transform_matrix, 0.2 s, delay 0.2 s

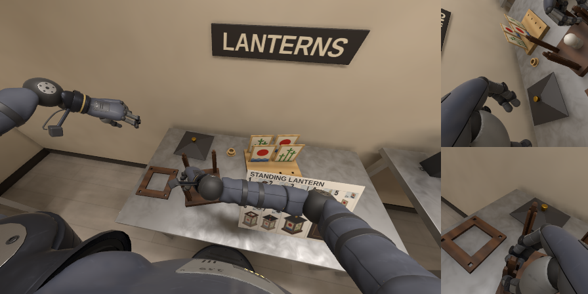R 354 219 196, -17 45 -88, 93 37 1, 16, tips 15 31 124, 24 61 125, 6 61 125, -10 41 58, -21 38 54. L 475 467 371, 40 12 -91, -29 96 0, 50, tips 15 -14 124, 23 -80 125, 6 -79 125, -10 -40 66, -21 -39 60. Base. Head 12 50. Camera 125 16 763, 62 13 -77, 21 -98 0
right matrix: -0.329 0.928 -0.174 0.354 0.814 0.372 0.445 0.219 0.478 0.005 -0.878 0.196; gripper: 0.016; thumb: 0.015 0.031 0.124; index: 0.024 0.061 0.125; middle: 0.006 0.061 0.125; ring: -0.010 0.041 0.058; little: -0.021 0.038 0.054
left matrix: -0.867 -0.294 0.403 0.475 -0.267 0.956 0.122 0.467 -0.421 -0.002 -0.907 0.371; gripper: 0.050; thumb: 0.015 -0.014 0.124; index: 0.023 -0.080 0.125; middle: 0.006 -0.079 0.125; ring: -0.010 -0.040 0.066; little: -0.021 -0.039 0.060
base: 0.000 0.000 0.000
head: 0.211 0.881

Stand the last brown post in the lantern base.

right matrix: -0.329 0.928 -0.174 0.354 0.815 0.372 0.444 0.219 0.477 0.004 -0.879 0.195; gripper: 0.025; thumb: 0.015 0.026 0.125; index: 0.024 0.067 0.126; middle: 0.006 0.065 0.125; ring: -0.010 0.042 0.057; little: -0.020 0.039 0.054
left thumb: 0.015 -0.015 0.124; index: 0.024 -0.080 0.125; ring: -0.010 -0.040 0.065
head: 0.209 0.881
